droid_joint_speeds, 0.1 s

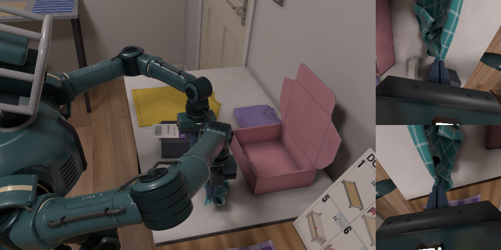R joints 119 22 -121 90 -62 74 -29, 485 -101 92, -1 -1 -100, 100 -7 -1, 2. L joints 96 26 -88 88 96 -95 -28, 489 92 99, -1 -1 -100, -100 0 1, 2. Torso joints 252. Base. Camera 249 -710 830, 20 76 -61, 97 -23 3

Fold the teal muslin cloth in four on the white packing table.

[0.16, 0.03, 0.12, -0.06, 0.12, 0.23, -0.13, 1.00, 0.23, -0.01, 0.05, -0.05, 0.20, -0.16, -0.01, 1.00, -0.007, 0.000, 0.000, 0.00]
